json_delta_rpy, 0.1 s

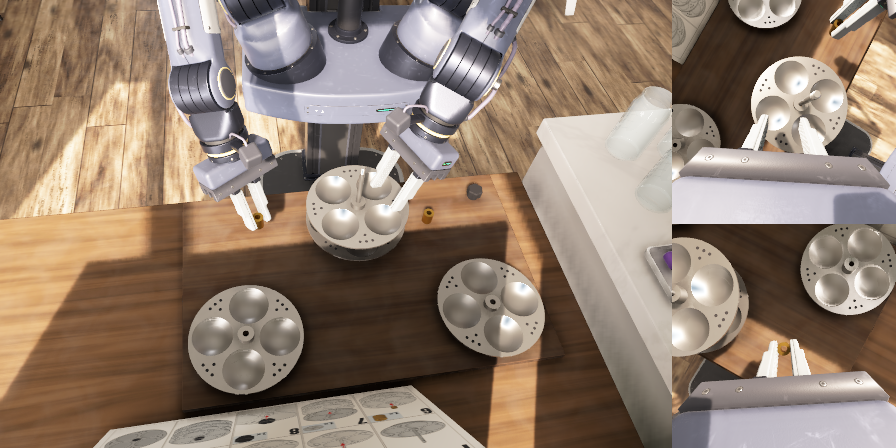R 477 -204 73, 34 25 -91, 59 -80 0, 17. L 472 3 118, 19 -37 -91, -89 -45 -1, 44. Base. Camera 959 -163 754, -56 10 -82, 10 99 6

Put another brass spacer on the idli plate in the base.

{"right": {"position": {"x": -1.3, "y": 15.8, "z": 15.8}, "rotation": {"roll": 0.0, "pitch": 0.0, "yaw": 1.0}, "grip": 0.08}, "left": {"position": {"x": 14.8, "y": 16.6, "z": -0.5}, "rotation": {"roll": 0.1, "pitch": 0.1, "yaw": 0.2}}}
